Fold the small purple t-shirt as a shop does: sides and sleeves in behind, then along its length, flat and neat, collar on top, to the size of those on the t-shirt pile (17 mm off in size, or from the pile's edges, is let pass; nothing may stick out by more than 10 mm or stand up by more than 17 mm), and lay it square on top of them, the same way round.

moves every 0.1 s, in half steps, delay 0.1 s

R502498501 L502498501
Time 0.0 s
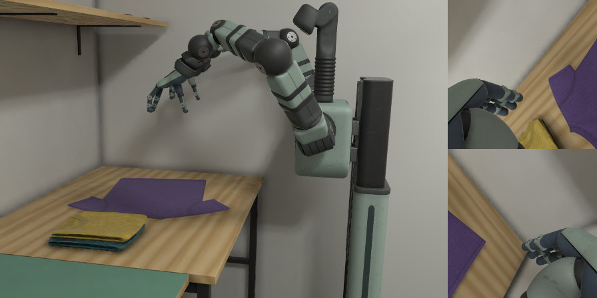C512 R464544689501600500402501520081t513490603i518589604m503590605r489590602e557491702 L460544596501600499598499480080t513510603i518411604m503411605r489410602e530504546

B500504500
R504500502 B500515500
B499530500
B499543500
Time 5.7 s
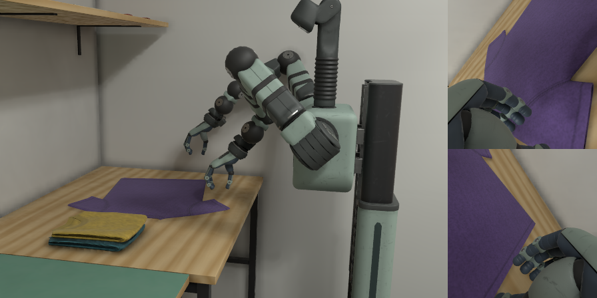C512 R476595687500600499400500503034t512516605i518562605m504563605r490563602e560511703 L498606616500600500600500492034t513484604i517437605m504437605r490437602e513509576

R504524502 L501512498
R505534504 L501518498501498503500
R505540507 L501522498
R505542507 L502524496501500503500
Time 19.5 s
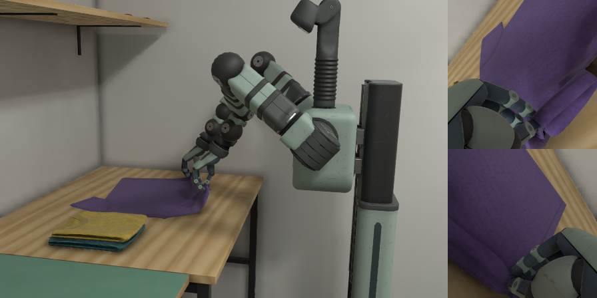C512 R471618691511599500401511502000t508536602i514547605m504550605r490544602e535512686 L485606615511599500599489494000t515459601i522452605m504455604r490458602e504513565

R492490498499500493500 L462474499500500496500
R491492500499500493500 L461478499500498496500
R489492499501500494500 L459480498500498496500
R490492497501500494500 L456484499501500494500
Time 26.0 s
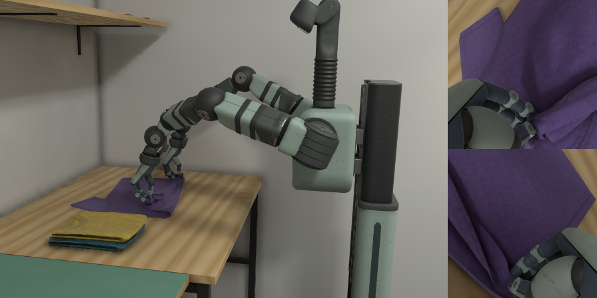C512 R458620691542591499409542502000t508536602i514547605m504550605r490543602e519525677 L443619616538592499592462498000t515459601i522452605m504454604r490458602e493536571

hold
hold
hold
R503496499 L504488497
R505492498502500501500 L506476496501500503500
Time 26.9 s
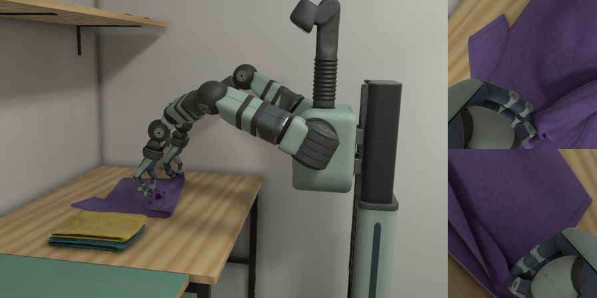C512 R459619691540592499408540502000t508536602i514547605m504550605r490543602e520523677 L445611616535594499594465498000t515459601i522452605m504454604r490458602e494530569

R510490498500500504500 L526464497500500504500e504478482
R510490498500500504500 L530466497501500507500
R512490497502500505500 L535468497
R514492498502500505500 L539472497500500504500
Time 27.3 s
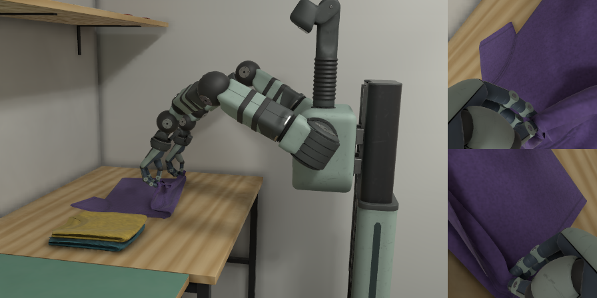C512 R461617691537593499407537502000t508536602i514547605m504550605r490543602e523519678 L452603616531595499595469497000t515459601i522452605m504454604r490458602e496524564

R514492498500500504500 L542476496500502504500
R514494498500500504500 L543480494499502506500
R514496498500500504500 L544484497500500504500
R514496498500500504500 L544486497500500504500
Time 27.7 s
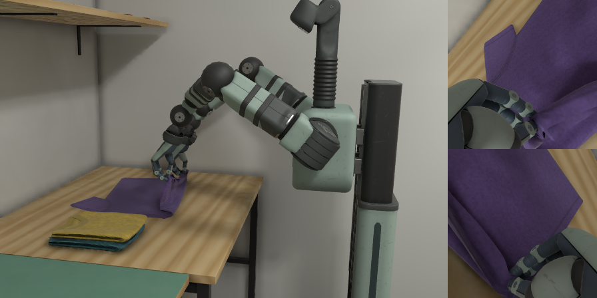C512 R463616691534594499406534502000t508536602i514547605m504550605r490543602e525517679 L459600616527596499596473497000t515459601i522452605m504454604r490458602e498518561

R512496499500500504500 L539488497
R510496498 L533494496501500503500
R507498499 L521496499
hold
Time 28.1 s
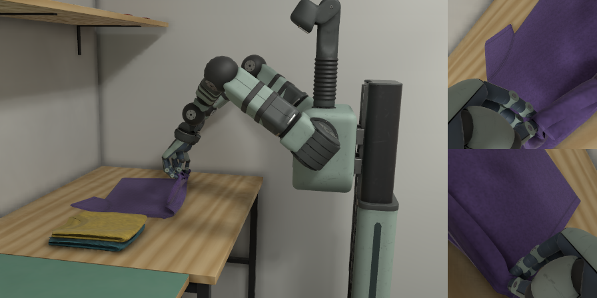C512 R465616691532595499405532502000t508536602i514547605m504550605r490543602e527515680 L466598616525597499597475497000t515459601i522452605m504454604r490458602e500515559

hold
L502500496
R502498496
hold
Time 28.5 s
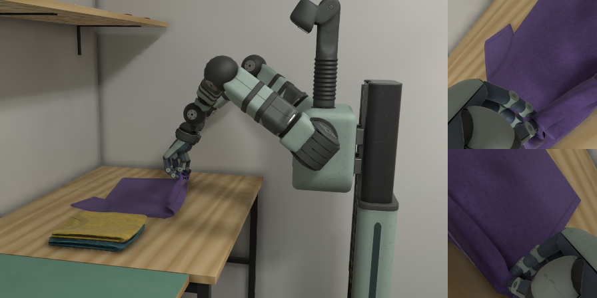C512 R465616691532595499405532502000t508536602i514547605m504550605r490543602e527515680 L466598615525597499597475497000t515459601i522452605m504454604r490458602e500515559

hold
L500498500
hold
hold
hold
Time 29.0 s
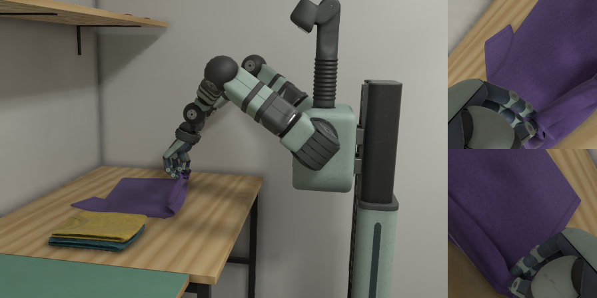C512 R465616691532595499405532502000t508536602i514547605m504550605r490543602e527515680 L466598616525597499597475497000t515459601i522452605m504454604r490458602e500515559

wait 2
L510500498499500502500
L519502498
L526502497501500503500
L526504497501500503500
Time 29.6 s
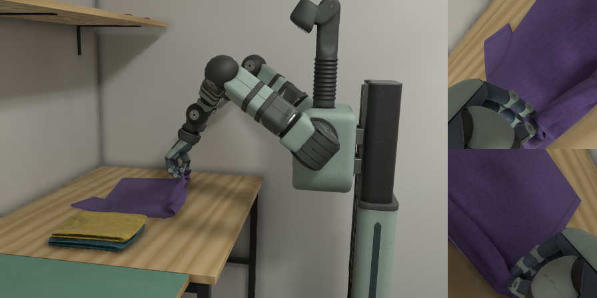C512 R465616691532595499405532502000t508536602i514547605m504550605r490543602e527515680 L469599616524597499597476496000t515459601i522452605m504454604r490458602e500515559

L527506495501500503500
L526508497501500503500
L523508498
L519508498499500502500
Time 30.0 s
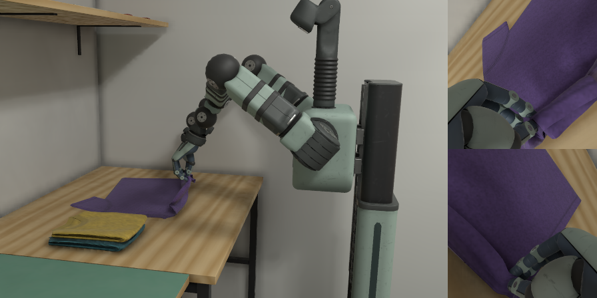C512 R465616691532595499405532502000t508536602i514547605m504550605r490543602e527515680 L474600616522597500597478496000t515459601i522452605m504454604r490458602e501514559

L512504497
hold
hold
hold
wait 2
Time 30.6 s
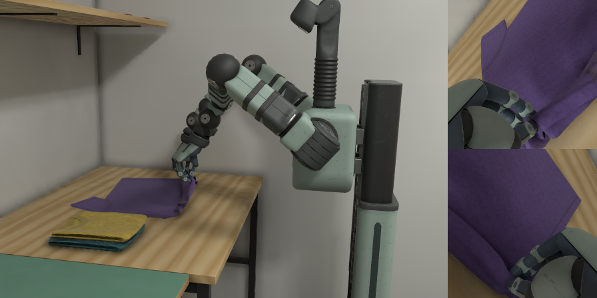C512 R465616691532595499405532502000t508536602i514547605m504550605r490543602e527515680 L475601616522598499598478497000t515459601i522452605m504454604r490458602e501514560

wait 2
R498498499 L492496498
R496498498501500498500 L483494498501500498500
R495498497 L474494498500500496500
R495500497499500497500 L470494498500500496500
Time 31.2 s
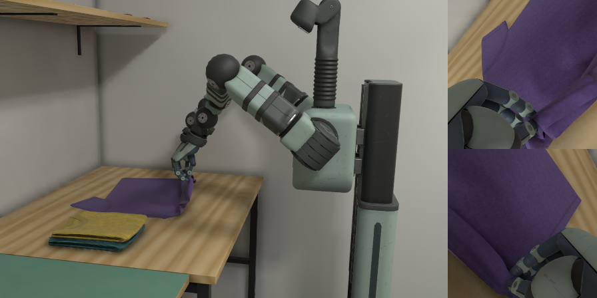C512 R464616691533595499406533502000t508536602i514547605m504550605r490543602e526516679 L472600616523597499597477497000t515459601i522452605m504454604r490458602e500515559

R494500499500500496500 L470494498500500496500
R494500499500500496500 L467496499500500496500
R493500496500500496500 L462500499501500494500
R492500498500500496500 L461504499501500494500
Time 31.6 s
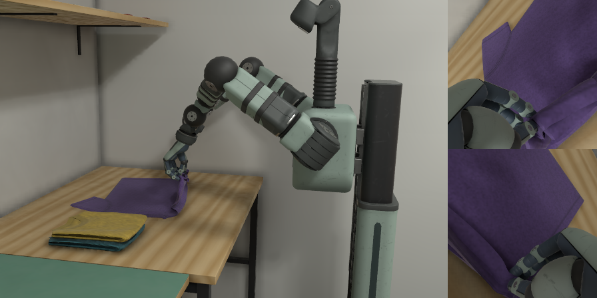C512 R462616691536593499407536502000t508536602i514547605m504550605r490543602e524518678 L464600616528596499596472497000t515459601i522452605m504454604r490458602e499517560

R492500498500500496500 L461506499500498496500
R494502499500500496500 L462510499500498496500
R494502499500500496500 L462512499501500494500
R495502497501500494500 L463516498501500494500
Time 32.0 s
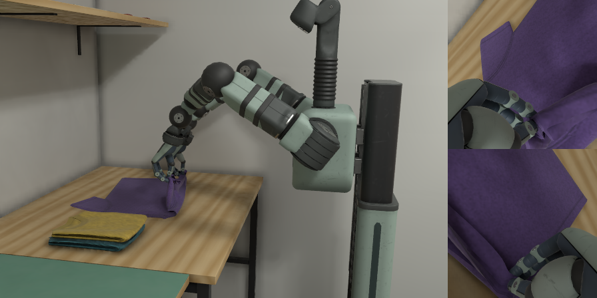C512 R461617691539592499408539502000t508536602i514547605m504550605r490543602e522520678 L456602616532595499595468497000t515459601i522452605m504454604r490458602e497521563

R495504497 L465522499501500494500
R493504496500500496500 L467524499501500494500
R495504497500500496500 L471526499501500494500
R496504498500500496500 L476528499500500496500
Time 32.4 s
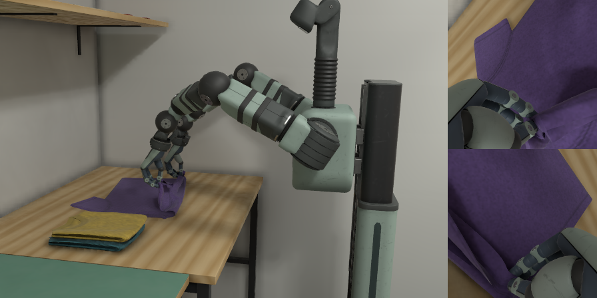C512 R459618691543590499410543502000t508536602i514547605m504550605r490543602e520523677 L448607616537593500593463498000t515459601i522452605m504454604r490458602e495527567

R498502499500500496500 L480530499500500496500
R498502499500500496500 L484530497500498496500
R499504497500500496500 L487530498500498496500
R497504496502500496500 L490528497500500496500
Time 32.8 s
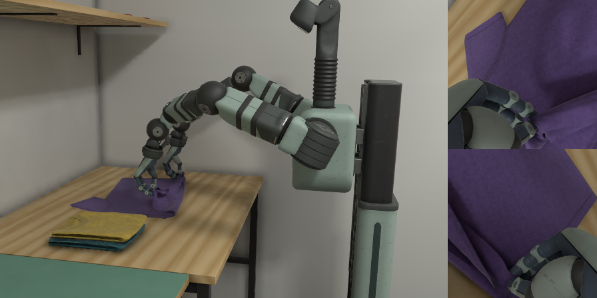C512 R458619691546589499411546502000t508536602i514547605m504550605r490543602e518525676 L444615616541591499591459498000t515459601i522452605m504454604r490458602e494534571

R499502497 L494526499500500496500
R500502500501500498500 L496522498
L499512497501500498500
hold
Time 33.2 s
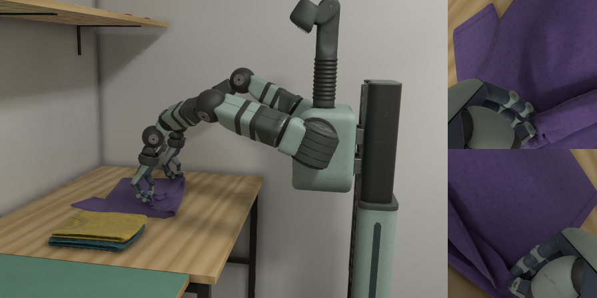C512 R458620691547588499412547502000t508536602i514547605m504550605r490543602e517527675 L443619616543590499590457498000t515459601i522452605m504454604r490458602e493538573

R502498496500500500500
hold
hold
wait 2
R498496499t507521490i502486494m500493497r500502500 L499498497t501485492i495514494m500504498r499498500
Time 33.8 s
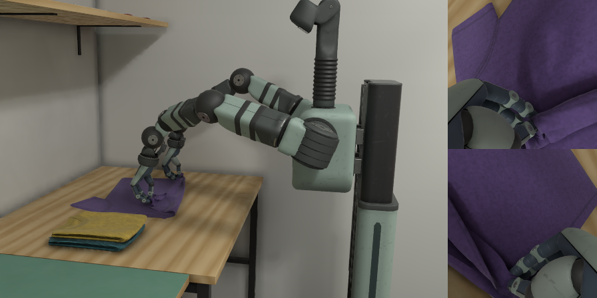C512 R458620691547588499412547502000t508536602i514547605m504550605r490543602e517527675 L443619616543590499590457498000t515459601i522452605m504454604r490458602e493538573

R496494498t505506497i502497498m500501499r499507500 L497496496t499500499i495505497m500496500r499490501
R496494498t504487501i503510500m500510500r499517500 L496494498t498518504i497492500m500488501r500486500
R496494498t504481502i503516501m500513501r500514500 L496494498t498525504i499487500m500488501r500485500
R495494497t503478502i503517501m500512501 L496494498t499527503i499485500m500486501r501490499
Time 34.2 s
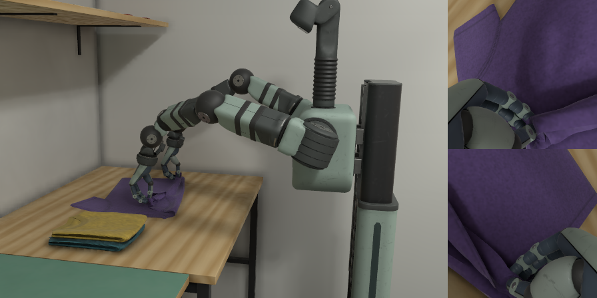C512 R457619691547588499412547502016t512527603i517554605m503557605r489556602e517527675 L442618616543590499590457498013t513471604i519446605m504445605r489445602e493539574

R495494497t501487501i501509500m500506500r501507500 L496496498t500514501i499491500m500492500r500492500
R495494497t500495500i500502500m500501500r500505500 L495496497t500505500i499497500r500495500
R496494498 L495494496
R496494500t500501500 L496494498t500499500i500501500
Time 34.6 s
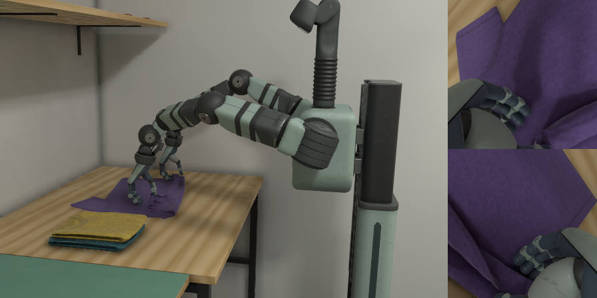C512 R455618691547588499412547502035t513515604i517563605m503563605r490563602e516528675 L440617616543590499590457498035t513485604i518437605m504437605r489437602e494539575

R494494499 L496494498
R495494497 L496496498
R495494497 L495494496
hold
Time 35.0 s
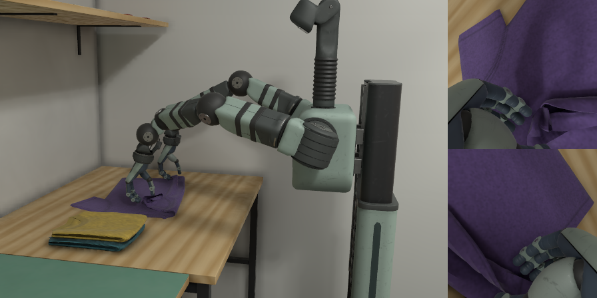C512 R453618691547588499412547502034t513516604i517562605m503562605r489563602e516529675 L438617616543590499590457498034t513484604i518437605m504437605r489437602e494540577

hold
R504498497
hold
hold
hold
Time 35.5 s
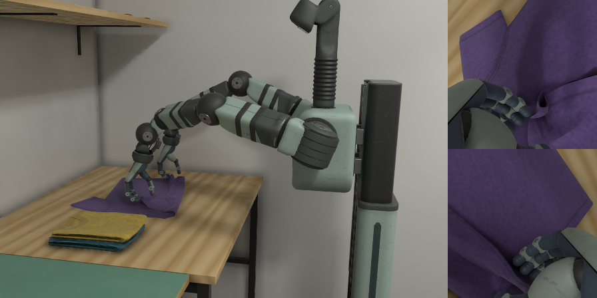C512 R453618691547588499412547502034t513516604i517562605m503562605r489563602e516529675 L438617616543590499590457498034t513484604i518437605m504437605r489437602e494540577

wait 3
R492498498500500504500 L491498496500500504500
R480500499500500509500 L480498495500500509500
R472500498500500513500 L473500496501500512500
R470500497501500516500 L470498497500500513500
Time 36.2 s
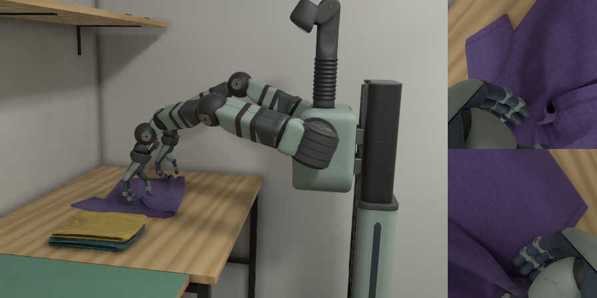C512 R449618691542591499409542502034t513516604i517562605m503562605r489563602e515531675 L434617616538592500592462498034t513484604i518437605m504437605r489437602e494542577

R469496496500500518500 L468496498499500515500
R469494496500500518500 L465494494501500516500
R470492497501500521500 L465492494502500519500
R473490496501500521500 L467490490502500519500
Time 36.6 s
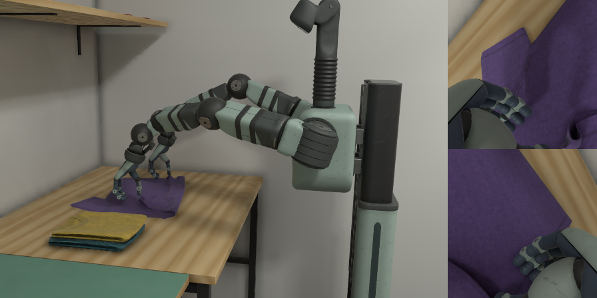C512 R442618691530595499405530502034t513516604i517562605m503562605r489563602e515532676 L426616616527596500596473498034t513484604i518437605m504437605r489437602e494544578

R477484493501500521500 L469488491500500518500
R478482491501500521500 L471486490500500518500
R482480491501500521500 L476484490500500518500
R487480491499500520500 L477482489501500516500
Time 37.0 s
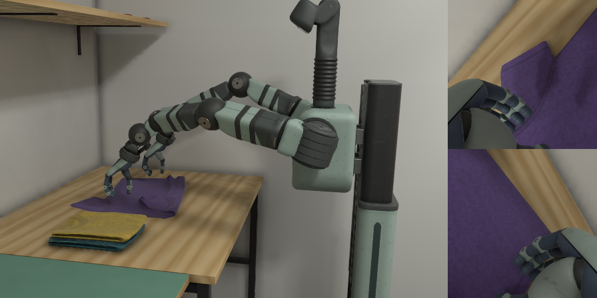C512 R436614689513599500401513502034t513516604i517562605m503562605r489563602e516529677 L417613614513599500599487498034t513484604i518437605m504437605r489437602e493543577

R491480491500500518500 L480484490501500516500
R493478492501500516500 L485484490501500516500
R495480491499500515500 L489484490500500513500
R497482492500500513500 L492486489502500510500
